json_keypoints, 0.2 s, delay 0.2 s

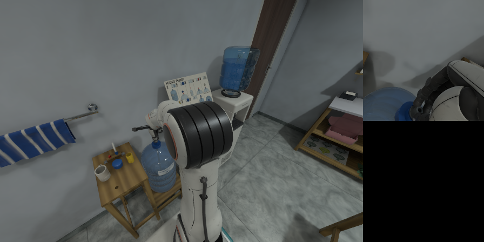R 606 -119 92, 0 0 -100, 93 -37 0, 5, tips 22 52 177, 34 82 178, 9 76 178, -15 61 79, -31 59 72. Base. Camera 11 103 698, 64 -48 -60, -60 -80 0
{"arm": {"points": [606.2, -118.1, 211.8, 593.9, -113.9, 91.8, 617.5, -123.3, 91.7], "thumb": [21.9, 52.2, 176.5], "index": [34.5, 82.1, 178.4], "middle": [9.2, 75.7, 177.9], "ring": [-14.7, 61.0, 79.4], "little": [-31.2, 59.3, 72.4]}, "base": [0.0, 0.0, 0.000]}

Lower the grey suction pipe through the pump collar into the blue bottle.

{"arm": {"points": [606.2, -118.1, 212.0, 593.3, -113.7, 92.0, 618.2, -123.6, 91.9], "thumb": [21.9, 50.9, 176.6], "index": [34.5, 83.3, 178.6], "middle": [9.2, 77.2, 177.9], "ring": [-15.0, 61.5, 78.6], "little": [-30.0, 58.4, 72.9]}, "base": [0.0, -0.1, 0.000]}
